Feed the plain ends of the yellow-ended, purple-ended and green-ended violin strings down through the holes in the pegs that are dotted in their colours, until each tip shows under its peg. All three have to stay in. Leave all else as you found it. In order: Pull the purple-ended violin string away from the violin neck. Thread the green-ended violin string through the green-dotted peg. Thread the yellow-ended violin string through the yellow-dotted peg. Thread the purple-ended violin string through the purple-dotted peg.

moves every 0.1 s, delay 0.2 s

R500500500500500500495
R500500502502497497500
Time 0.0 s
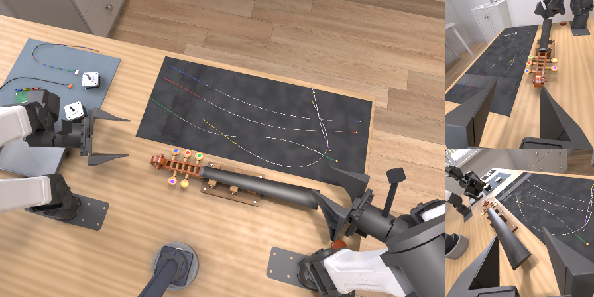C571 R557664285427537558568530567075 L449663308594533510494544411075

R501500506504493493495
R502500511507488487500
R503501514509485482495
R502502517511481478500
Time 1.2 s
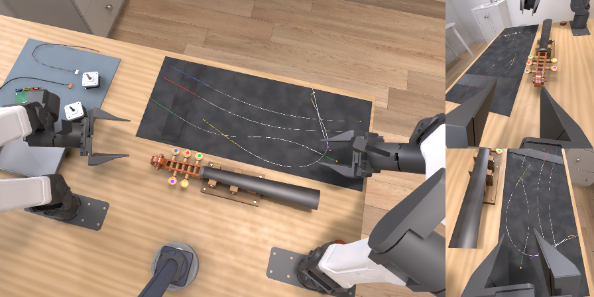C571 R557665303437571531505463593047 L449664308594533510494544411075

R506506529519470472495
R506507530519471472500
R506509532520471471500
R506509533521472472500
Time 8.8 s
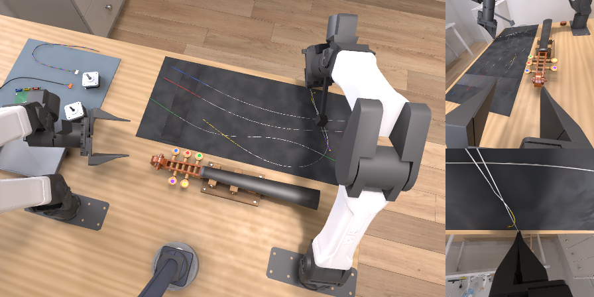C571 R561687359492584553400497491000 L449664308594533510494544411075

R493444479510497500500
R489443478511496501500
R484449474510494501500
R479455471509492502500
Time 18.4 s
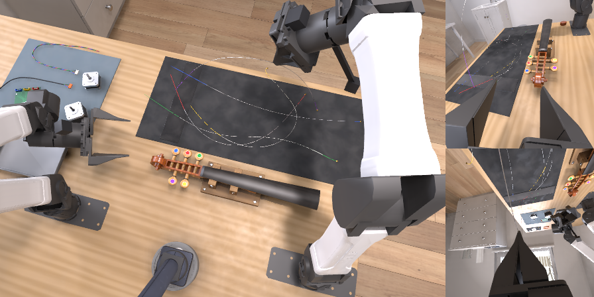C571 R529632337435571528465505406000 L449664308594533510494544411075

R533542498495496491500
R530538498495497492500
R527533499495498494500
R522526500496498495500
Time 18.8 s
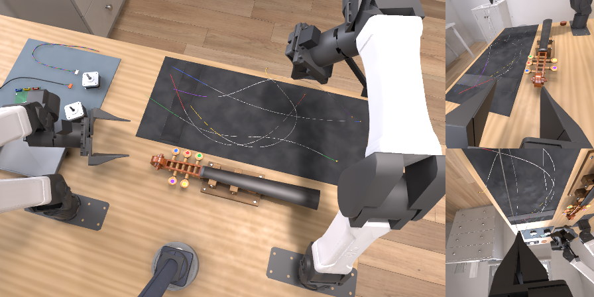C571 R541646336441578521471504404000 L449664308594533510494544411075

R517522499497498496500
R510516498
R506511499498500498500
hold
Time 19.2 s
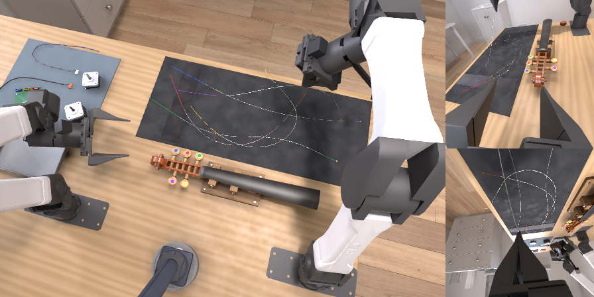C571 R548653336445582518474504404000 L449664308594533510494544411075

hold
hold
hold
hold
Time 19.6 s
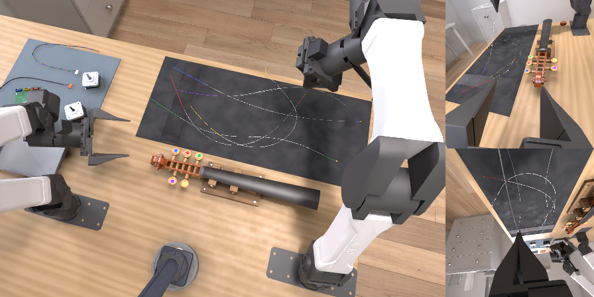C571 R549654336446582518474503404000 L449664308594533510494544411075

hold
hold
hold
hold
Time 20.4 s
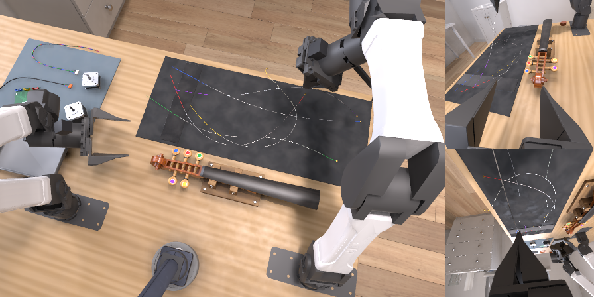C571 R549654336446582518474503404000 L449664308594533510494544411075

hold
hold
hold
hold
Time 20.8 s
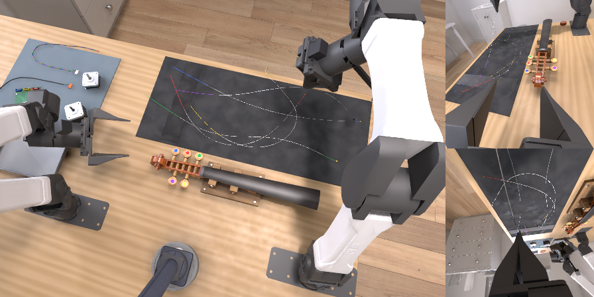C571 R549654336446582518474503404000 L449664308594533510494544411075

R501508500
R494515499499502500500
R486522498499505502500
R475524495501507503500
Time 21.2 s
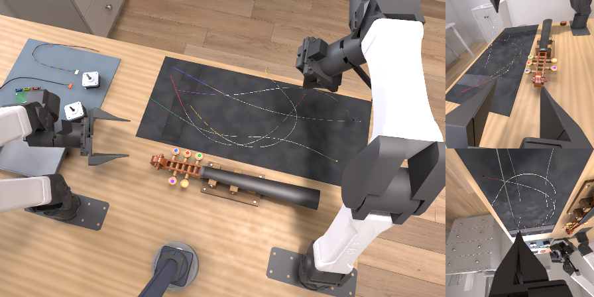C571 R548655336446582517474503404000 L449664308594533510494544411075

R468521494503507504500
R467521493503506503500
R469525493502505502500
R474530490501504500500
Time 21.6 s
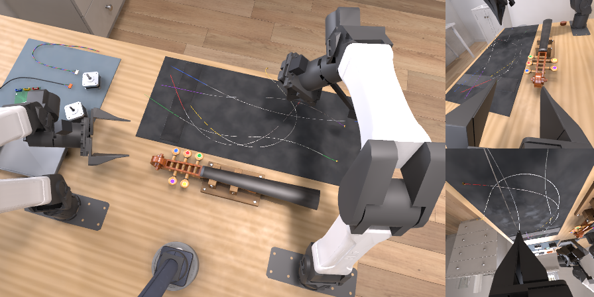C571 R539666334445580521465501406000 L449664308594533510494544411075

R480533488500503498500
R485531488
R487527490501502498500
R490520493501502498500
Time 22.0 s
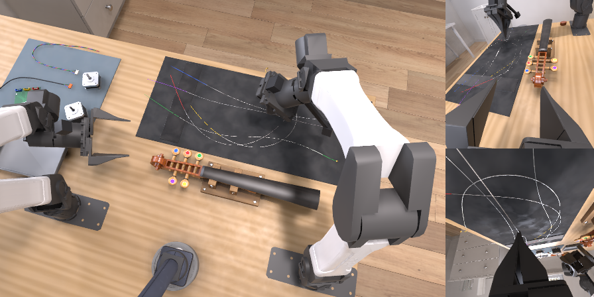C571 R529679331445580524461500408000 L449664308594533510494544411075

R492515495
R495508498
hold
hold
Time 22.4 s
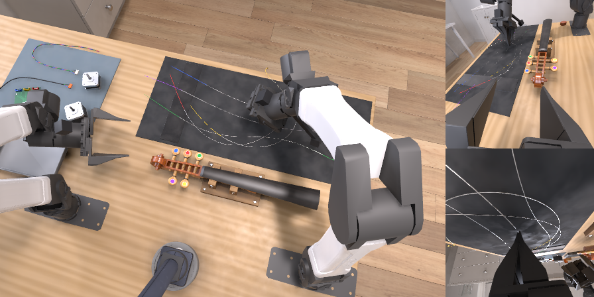C571 R526686328447581525459501409000 L449664308594533510494544411075

hold
hold
hold
hold
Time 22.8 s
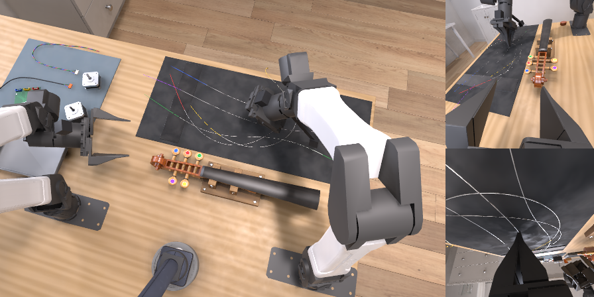C571 R525687328447581525460501409000 L449664308594533510494544411075

hold
hold
hold
hold
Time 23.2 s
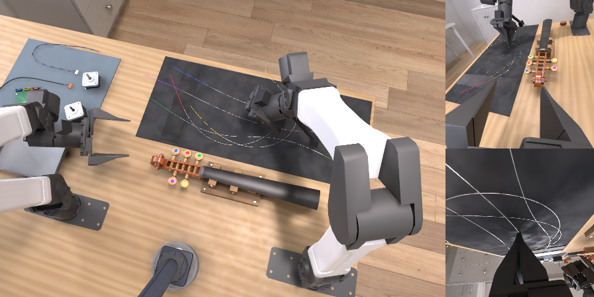C571 R525687328447581525460501409000 L449664308594533510494544411075

hold
hold
hold
hold
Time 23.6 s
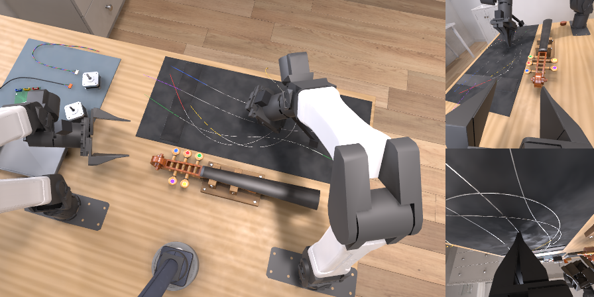C571 R525687328447581525460501409000 L449664308594533510494544411075

hold
hold
hold
hold
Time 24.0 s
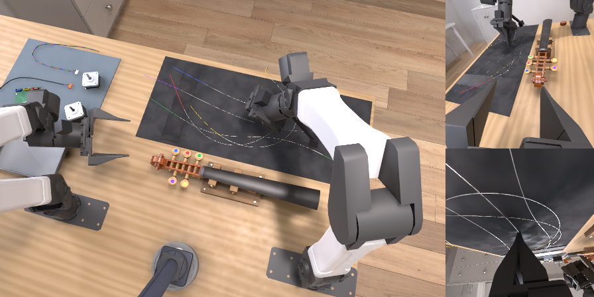C571 R525687328447581525460501409000 L449664308594533510494544411075

hold
R500501499500501499520
hold
hold
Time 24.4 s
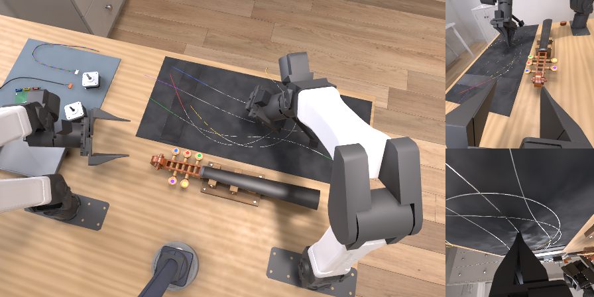C571 R525687328447581525460501409000 L449664308594533510494544411075

hold
R501496500500502499500
R503486501500505499500
R506481503501510500500
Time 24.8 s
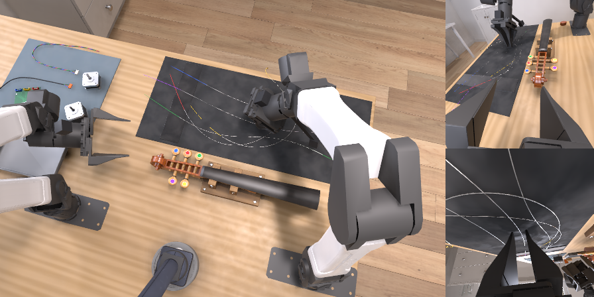C571 R525687328447581525459501409020 L449664308594533510494544411075

R508479509503515501500
R512482513504521502500
R517485515504526502500
R521488514503531502500
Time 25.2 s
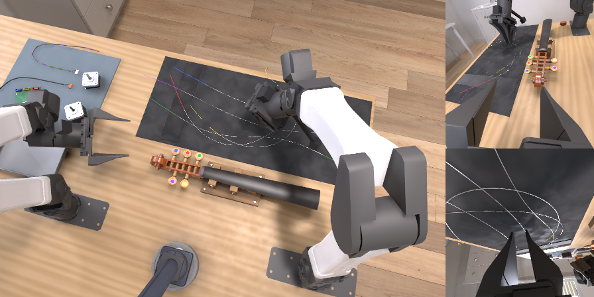C571 R527682329450581531446500416020 L449664308594533510494544411075

R522489514502534502500
R524490514502536503500
R524490514502536503500
R525493514501536502500
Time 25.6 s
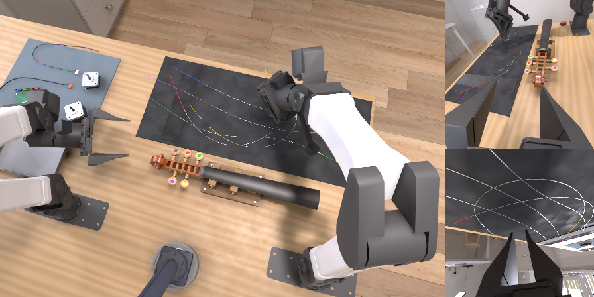C571 R534678335465579551417499444020 L449664308594533510494544411075

R524497514497536502500
R524501515494535503500
R523504518492534503500
R522508516490533503500
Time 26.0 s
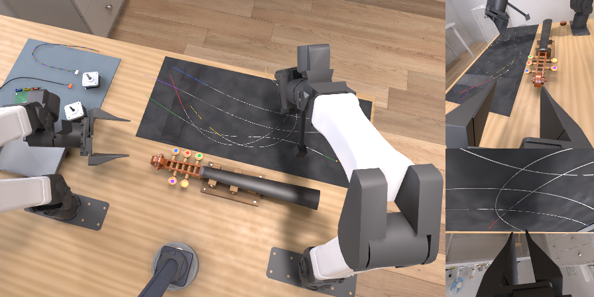C571 R543677339490580559401495489020 L449664308594533510494544411075

R521511513488533503500
R520511511488531502500
R518510510490528502500
R516508509491524502500
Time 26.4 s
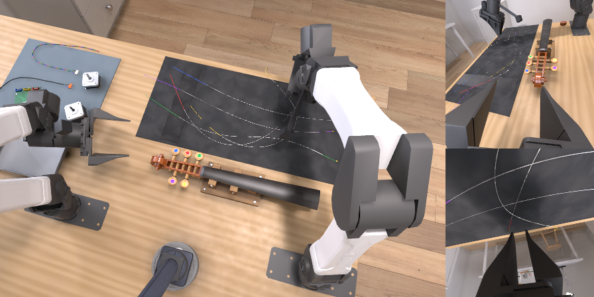C571 R551680345509587548406492533020 L449664308594533510494544411075

R514507507492520501500
R510505505494514500500
R506504502497508500500
hold
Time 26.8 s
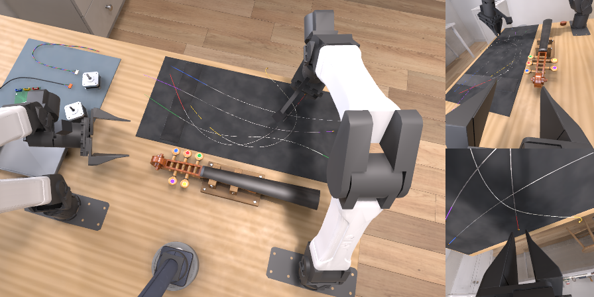C571 R555682348519592535420494559020 L449664308594533510494544411075

hold
R504507500499502499500
R505511501500503499497
R505514501500503498500
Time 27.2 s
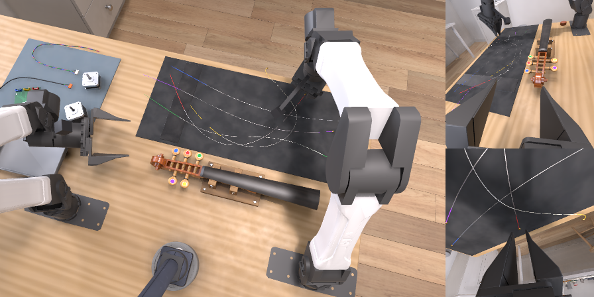C571 R556682349520592533422494562020 L449664308594533510494544411075

R504515500500503498500
R504516498
R503517498
R502517498
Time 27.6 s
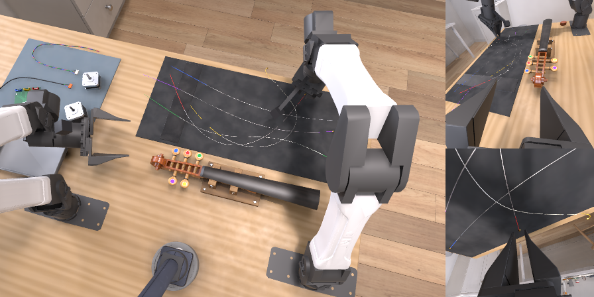C571 R556685350522591535423494564017 L449664308594533510494544411075

R503517498
R502516498
R503515499
hold
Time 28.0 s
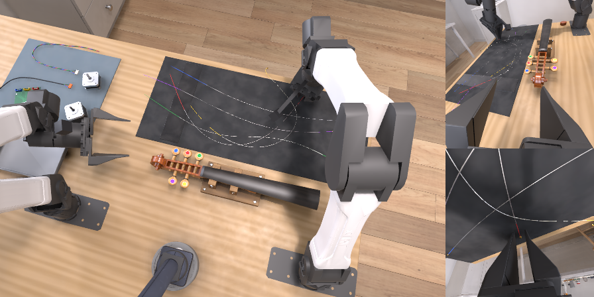C571 R556688349522591534423494564017 L449664308594533510494544411075

hold
R502515498499501499483
hold
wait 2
R501513499
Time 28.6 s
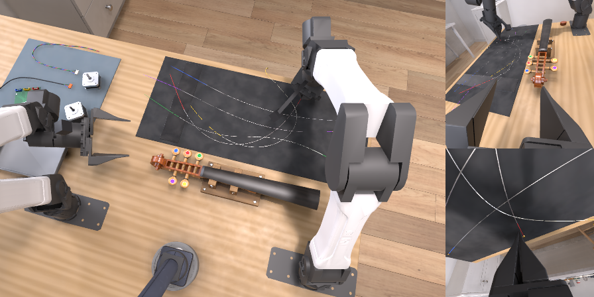C571 R557688349523591535423495564000 L449664308594533510494544411075

R503504499500504500500
R506493499501507499500
R513488498502512499500
R522485496502516498500
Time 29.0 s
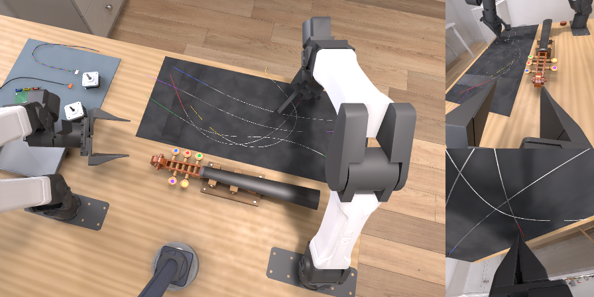C571 R557688349523591535425494566000 L449664308594533510494544411075

R528485496503520498500
R530485497504521498500
R529486497505521498500
R528487496504521498500
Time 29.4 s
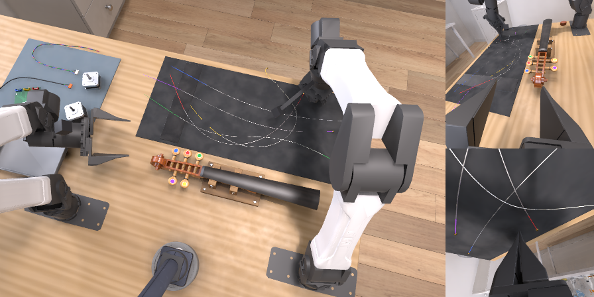C571 R564687347531591528440495580000 L449664308594533510494544411075

R527490493503521498500
R525491488503521499500
R523491483503521499500
R521494475501521500500
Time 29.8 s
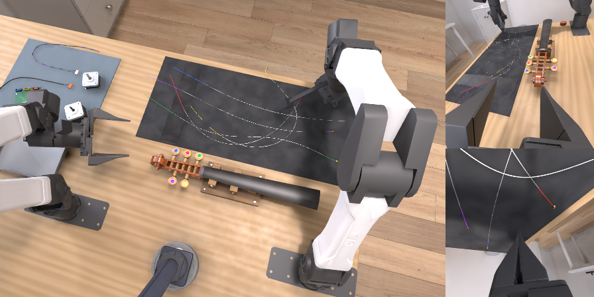C571 R574686344539590521463494593000 L449664308594533510494544411075

R519498468500521500500
R519500466499521501500
R518501467499521501500
R517500471500519501500
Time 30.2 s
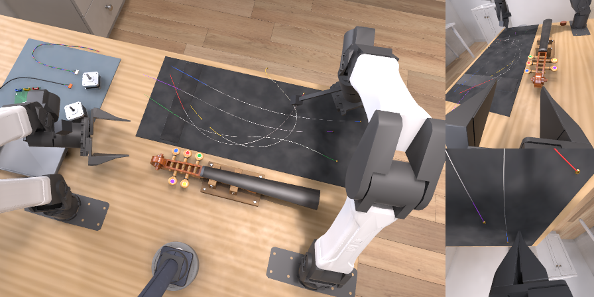C571 R581685336543590512490491599000 L449664308594533510494544411075

R513501475500516500500
R510501480500512500500
R506500487
R504499491
